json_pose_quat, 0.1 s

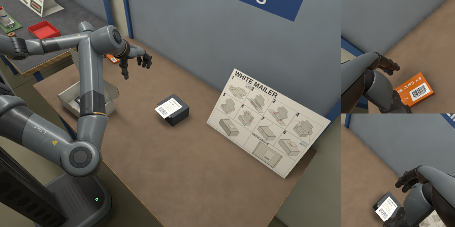R 523 -213 1211, 0 0 -100, 97 25 0, 72, tips 17 2 123, 28 90 125, 6 91 125, -17 91 121. L 685 324 911, 3 0 -100, -100 -4 -3, 95, tips 17 8 123, 29 -102 125, 6 -104 125, -13 -40 65. Base. Camera 176 -841 1811, 40 48 -78, 76 -65 0
{"right": {"position": [0.523, -0.213, 1.211], "rotation": [0.000, 0.611, 0.791, 0.000], "gripper": 0.072, "thumb": [0.017, 0.002, 0.123], "index": [0.028, 0.090, 0.125], "middle": [0.006, 0.091, 0.125], "ring": [-0.017, 0.091, 0.121]}, "left": {"position": [0.685, 0.324, 0.911], "rotation": [0.010, -0.719, 0.694, -0.013], "gripper": 0.095, "thumb": [0.017, 0.008, 0.123], "index": [0.029, -0.102, 0.125], "middle": [0.006, -0.104, 0.125], "ring": [-0.013, -0.040, 0.065]}, "base": [0.000, 0.000, 0.000]}

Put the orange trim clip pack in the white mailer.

{"right": {"index": [0.028, 0.091, 0.125]}, "left": {"position": [0.687, 0.323, 0.908], "rotation": [0.010, -0.716, 0.698, -0.008], "gripper": 0.086, "thumb": [0.017, 0.004, 0.123], "index": [0.029, -0.098, 0.125], "middle": [0.006, -0.100, 0.124], "ring": [-0.013, -0.040, 0.067]}}
